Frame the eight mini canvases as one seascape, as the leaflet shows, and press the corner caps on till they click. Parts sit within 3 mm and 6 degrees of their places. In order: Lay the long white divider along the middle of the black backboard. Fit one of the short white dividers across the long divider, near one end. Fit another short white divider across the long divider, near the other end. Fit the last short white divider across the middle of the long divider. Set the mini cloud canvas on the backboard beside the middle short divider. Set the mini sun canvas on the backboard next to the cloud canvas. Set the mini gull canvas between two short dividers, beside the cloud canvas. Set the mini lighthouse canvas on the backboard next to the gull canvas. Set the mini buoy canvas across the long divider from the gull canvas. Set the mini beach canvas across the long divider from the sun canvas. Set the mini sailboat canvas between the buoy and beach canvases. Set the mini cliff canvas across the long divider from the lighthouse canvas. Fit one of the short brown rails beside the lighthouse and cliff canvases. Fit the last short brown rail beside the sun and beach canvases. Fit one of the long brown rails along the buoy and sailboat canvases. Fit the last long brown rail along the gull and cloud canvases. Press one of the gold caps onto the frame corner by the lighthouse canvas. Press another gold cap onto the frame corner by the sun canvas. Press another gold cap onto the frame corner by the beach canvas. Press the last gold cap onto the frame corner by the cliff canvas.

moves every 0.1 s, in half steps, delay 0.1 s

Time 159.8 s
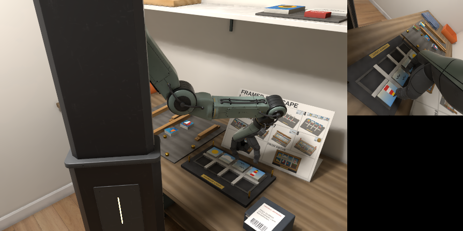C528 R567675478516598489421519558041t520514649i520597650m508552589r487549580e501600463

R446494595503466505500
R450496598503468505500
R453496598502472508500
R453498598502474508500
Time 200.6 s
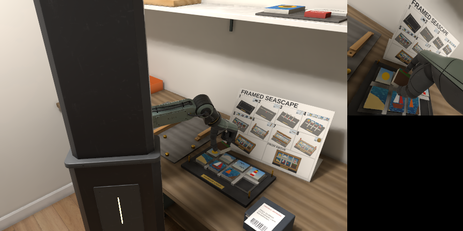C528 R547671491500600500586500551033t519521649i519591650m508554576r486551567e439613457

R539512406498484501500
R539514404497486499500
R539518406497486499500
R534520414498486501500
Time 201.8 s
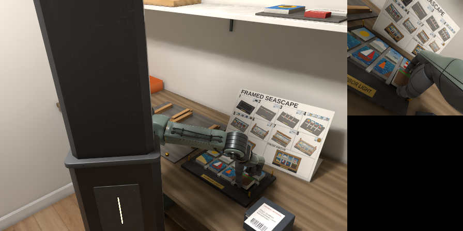C528 R563683453500600500573501569033t519521649i519591650m508554576r486551567e464612454

R501500502499500498500
hold
R500500500
hold
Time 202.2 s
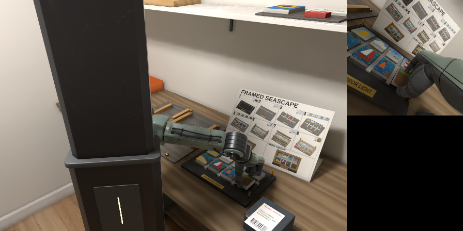C528 R564683453500600499573500569033t519521649i519591650m508554576r486551567e464613454

R502502499
R502504499
R500506500501500502500
R500506500
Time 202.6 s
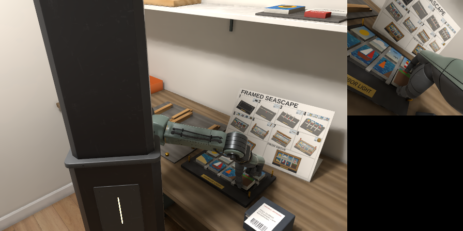C528 R564684453500600499573500569033t519521649i519591650m508554576r486551567e464612454

R500506500
R500506500
R500504500
R500502500
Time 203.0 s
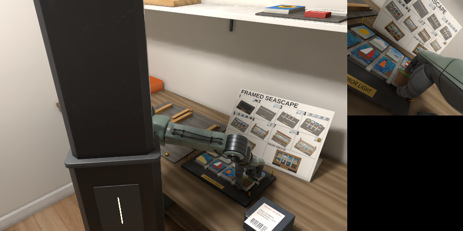C528 R564685453500600500573501569033t519521649i519591650m508554576r486551567e465612454

R498502501
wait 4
R500500500t500506499i501494499
Rt500501500i500499500
Rt500499500i500501500
hold
Rt500499500i500501500
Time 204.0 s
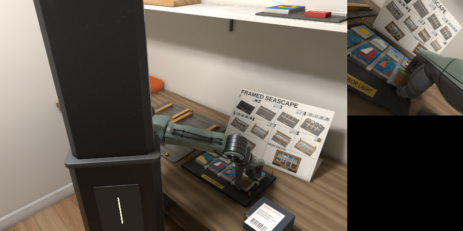C528 R564686453500600500573501569035t519519649i519591650m508554576r486551567e465612454

R500498500i500501500
R500492500501500497500t500497500i500504500
R499488498502500496500t500497500
R502490503504500495500m500499503r500499503
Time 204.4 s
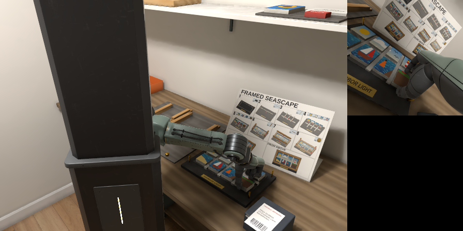C528 R564685453500600500573500569037t519518649i519593650m508554576r486551567e464612454

R507494508504500495500t500499500m500498508r500497507
R509498508504500495500m500498509r500498509
R511500507m500500507
R506500503502500499500m500501505r500500505
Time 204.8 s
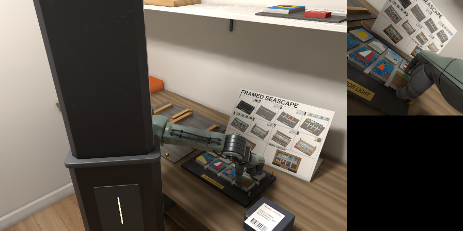C528 R565683454504600503572495569039t519515649i519596650m508552583r487549573e464613454

R501500502t500501500m500501504
Rr500500503
Rm500500502
R500498500r500500501
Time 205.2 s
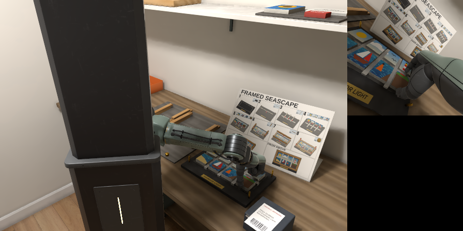C528 R566683455504600504572494569039t519516649i519596650m508553589r487549579e464612454

R498484504
R494470513500496500500t500502500i500498500
R483470539500488500500t500505500i500495500
R474478568500480500500t500508500i500491500
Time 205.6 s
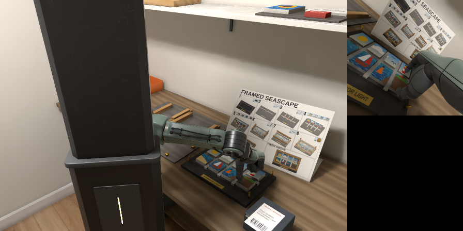C528 R565679457504600504571494570038t519517649i519595650m508553589r487549579e463613455

R465486584500474500500t500504500i500495500
R463492593500470500500t500504500i500495500
R462494595501470502500t500503500i500497500
R461494594501470502500t500504500
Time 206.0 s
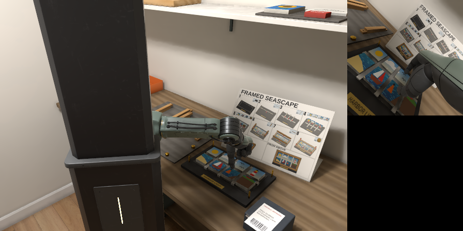C528 R557676476504600503555495583028t519523649i519588650m508553589r487549579e458613457

R461492594501470502500t500501500i500498500
R462490595501470502500t501505499i501494499m500500498r500500498
R462490595501470502500t500501500i500499500m499500500r500499500
R462492595501470502500t500504500i500497500m499500500r500500499
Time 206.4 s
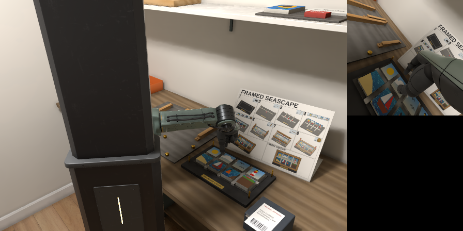C528 R548674497502600503534497594022t520527648i520583649m508553588r487549579e456613459

R462490595503470501500t500499501i500503501m500500502r500500501
R462488595503470501500t500499500i500502500m500500501
R461488594501472502500r500500501
R462488595501472502500
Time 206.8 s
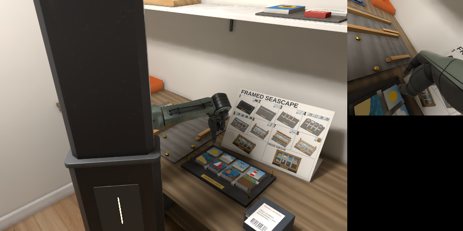C528 R539672518501600503512497599023t519527649i520586650m508552590r487549579e458613461

R464488594502470499500
R464488594503470501500
R462488595501470502500
R462488595501470502500
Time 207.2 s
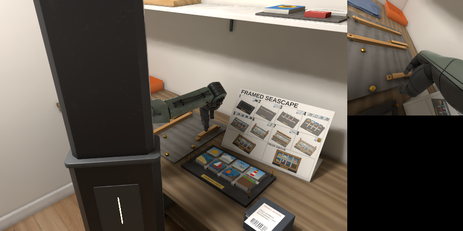C528 R531670539500600502490498599024t519527649i520586650m508552590r487548580e463613466

R462488595501470502500
R464488594500472500500
R465490589502474499500
R468492578503476501500
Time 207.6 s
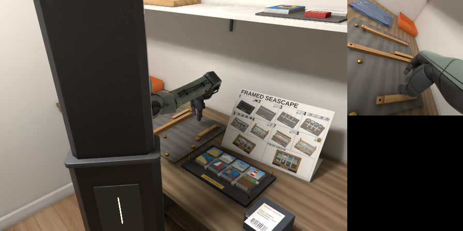C528 R522667560500600501468499595024t519527649i520586650m508552590r487548580e470610475

R476494560501482502500
R484494541501488502500
R492496523503494501500
hold
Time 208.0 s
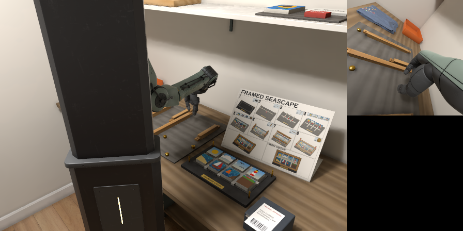C528 R517666572500600501456499590024t519527649i520586650m508552590r487548580e475607484

hold
R499500498500500500500
R500500500
hold
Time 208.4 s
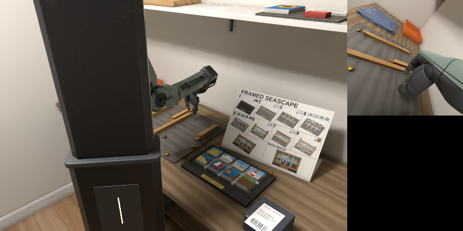C528 R517666572500600501456499590024t519527649i520586650m508552590r487548580e475607485

R500510500e501510502
R500526500e500528500
R500540500e500540500
R500544500e500542500
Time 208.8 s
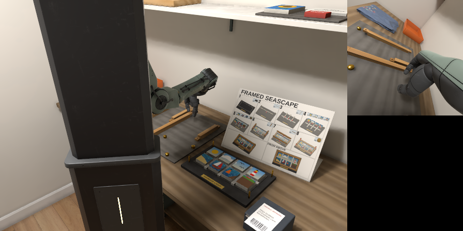C528 R517670572500600501456499590024t519527649i520586650m508552590r487548580e475610485

R500542500e500540500
R500532500e500538500
R500516500e500522500
hold
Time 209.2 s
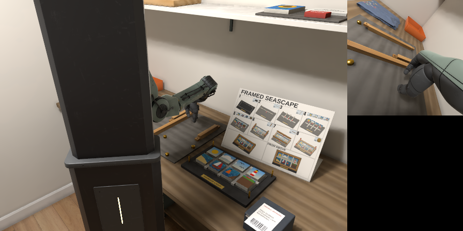C528 R517678572500600501456499590024t519527649i520586650m508552590r487548580e475619485

hold
hold
hold
R493500516500494500500
R484500537500488500500
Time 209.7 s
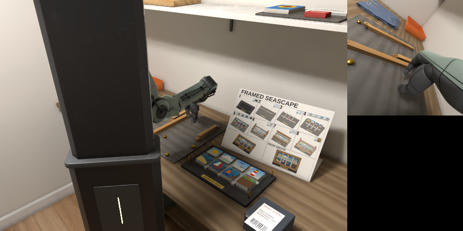C528 R517678572500600501456499590024t519527649i520586650m508552590r487548580e475619485

R475502558500482500500
R471502574500476500500
R466500586499474498500
R465498589499474498500
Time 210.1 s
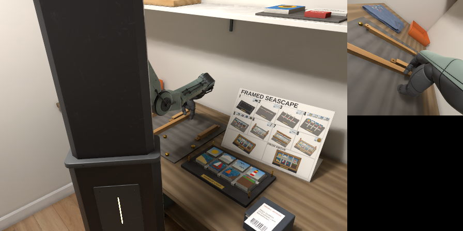C528 R512679584499600501444499583024t519527649i520586650m508552590r487548580e479615495

R467498579500476500500
R472498564500480500500
R482500545500486500500
R489500529502490499500
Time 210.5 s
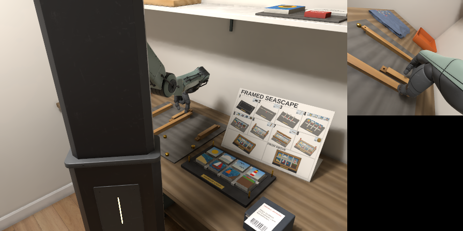C528 R505679601500600499430500571024t519527649i520586650m508552590r487548580e485603513

R495498515
hold
R502500499501500502500
hold
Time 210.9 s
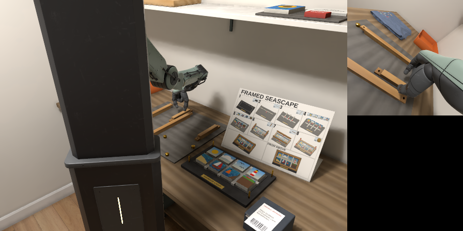C528 R503679605501600500427500568024t519527649i520586650m508552590r487548580e486599518

R500500500
R501500497499500498500
R513500486492500491500
R526500473486500483500
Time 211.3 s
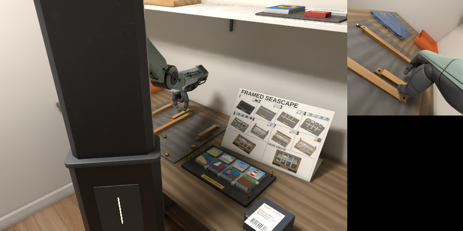C528 R504679605500600500426500568024t519527649i520586650m508552590r487548580e486599518

R533498469482500480500
R533500469483500482500
R523514480489500488500
R508526493
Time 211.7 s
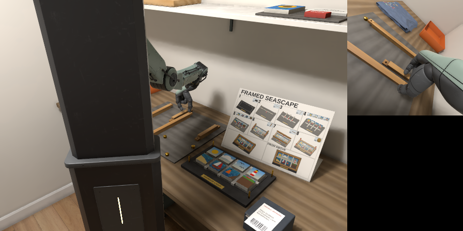C528 R511679598513598488428518567024t519527649i520586650m508552590r487548580e485600517

R500524500
R498514501
R494506506
R486502512
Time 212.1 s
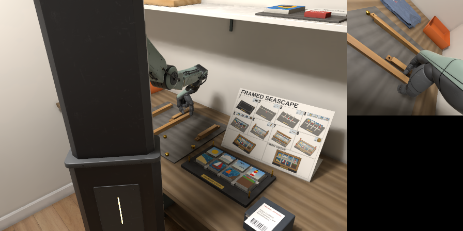C528 R512683597515598486428521566024t519527649i520586650m508552590r487548580e486599518

R484500516
R483500514
R489498509
R498494501
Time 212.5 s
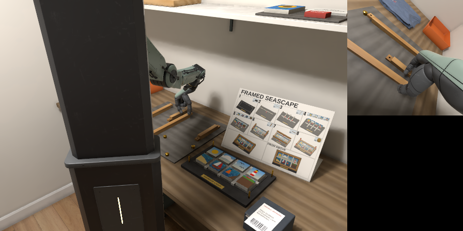C528 R509684600515598486428521566023t519527649i520585650m508552590r487548580e485598520

R502480499
R500468500t500502500
R486472512507500508500t500505500i500497500
R473482525513500515500
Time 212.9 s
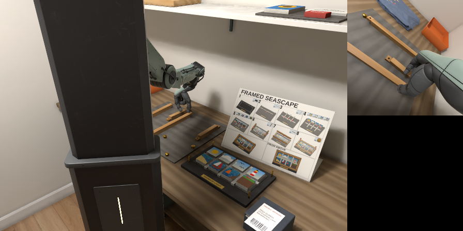C528 R508679601515598487428520566023t519527649i520586650m508552590r487548580e484599519

R468486530517502518500i500497500
R468488530518502520500t500500499i499500500
R479492519512500514500t500504499i500496499m500500499r500500499
Rt500500501i500499500m500501500r500500501
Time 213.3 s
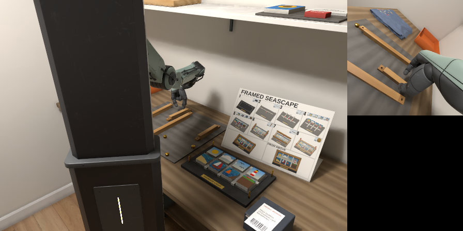C528 R501676607503600498427503568017t520531648i520583650m508552590r487548580e484599518

Rt500499500m500501500r500500501
Rt500503500i500496500m500500499r500500499
R500504500t500499500i500499500m500500501r500500499
R502528499500508500500t500502500m500499500
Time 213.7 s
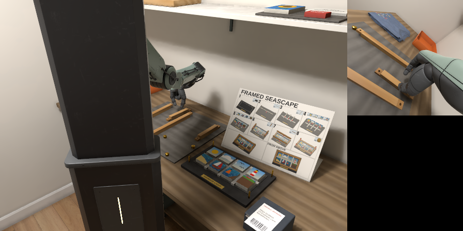C528 R500676608501600500427500568016t520532648i520582650m508553589r487548580e484599518

R502554499500514500500t500498500m500500501r500500501
R499556498500512500500t500499500
R500538500t500500501
R500524500t500504500i500497500
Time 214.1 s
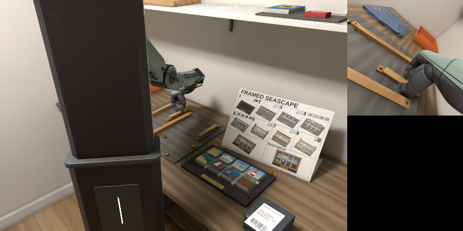C528 R500685608500600500432500573016t520532648i520581650m508552589r487548580e484598519

R500516500
R500508500t500505500i500497501
Rt500504500i500496500
Ri500495500
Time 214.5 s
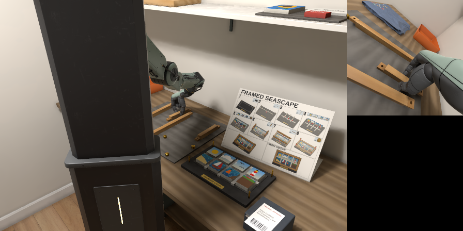C528 R500689608500600500432500574011t520536649i521579650m508552589r487548580e486596521

Rt500504500i501494500
Rt500501499i500498499
Rt500505498i501495498m500500498r500500498
R500494500t501509497i501492497m500500496r500500496
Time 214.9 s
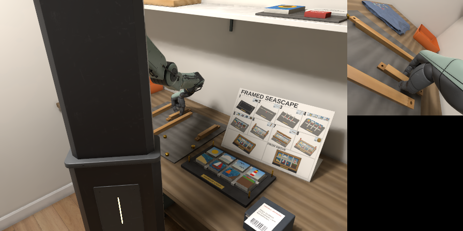C528 R500689608500600500432500574007t520538649i521576651m508552589r487548580e485597521

R500484500t501511497i501491497
R500470500t501510498i501491498m500500496r500500496
R500462500m500500496r500500497
R500472500m500500496r500500497
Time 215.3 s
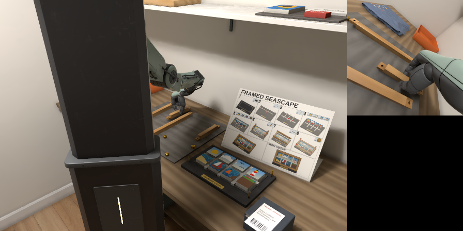C528 R500685608501600500432500574006t520539648i521575650m508553585r487549576e484599519

R500490500m500500496r500501497
hold
Rm500500496r500501497
R500498500
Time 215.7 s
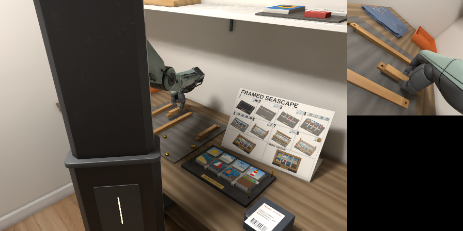C528 R500682608501600500432500574006t520539648i521575650m508553580r486549572e483600517

R501482495500502500500m500500497r500501497
R504468491500506500500m500501498
R510464478500512500500
R519464464500520500500m500501499r500501499
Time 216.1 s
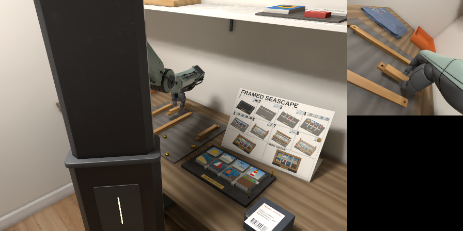C528 R501678607501600500434500575006t520539648i521575650m508553577r486550569e482603515

R523468452498526501500
R527476443498532501500
R530488439500536500500
R532496436500536500500
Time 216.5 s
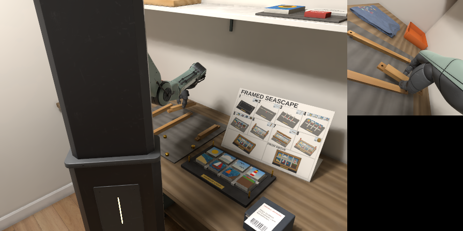C528 R506671597500600500450500586007t520539648i521575650m508554576r486551568e478612502

R532498436500536500500
R531500437498536501500
R531502437498536501500
R533502437499538498500
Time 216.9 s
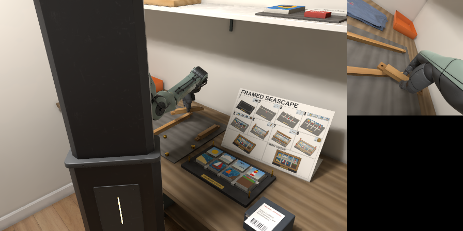C528 R513670583500600500475500597007t520539648i521575650m508554576r486551568e472619487

R531500437499538498500
R531500437499536498500
R531502437499536498500
R531502437497536499500
